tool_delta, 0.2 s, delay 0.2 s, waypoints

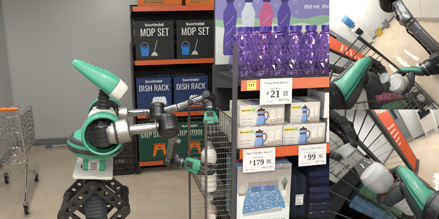R 226 687 1806, 90 21 39, 40 0 -92, 56, tips 16 16 124, 21 89 128, 4 86 125, -13 87 122, -27 89 109. L 208 540 1798, 1 100 -1, 5 1 100, 26, tips 15 -26 124, 20 -66 125, 4 -68 125, -12 -61 122, -27 -63 109. Camera 832, -1 21 98, 100 2 0

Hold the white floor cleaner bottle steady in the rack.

R501500502500500501485t501530493i500492501m500487498r500496500l500501500 L498500502500501496487t500499500i500500500m500500500r500499500
